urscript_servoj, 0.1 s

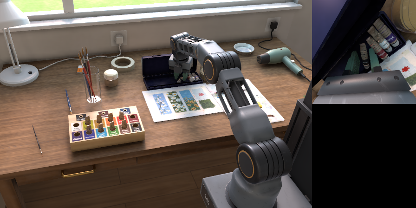R joints 87 58 50 -10 64 44, 70 -644 26, -14 -15 -98, -79 61 2, 28. Torso joints 331. Base. Camera 524 496 794, -23 -76 -61, -96 27 3
servoj([1.5113, 1.0166, 0.8670, -0.1679, 1.1185, 0.7733])
rq_move(178)
set_torso([0.331])
set_base([0.000, 0.000, 0.0000])

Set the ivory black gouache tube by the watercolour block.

servoj([1.5152, 1.0256, 0.8743, -0.1552, 1.1001, 0.7681])
rq_move(225)
set_base([0.000, 0.000, 0.0004])
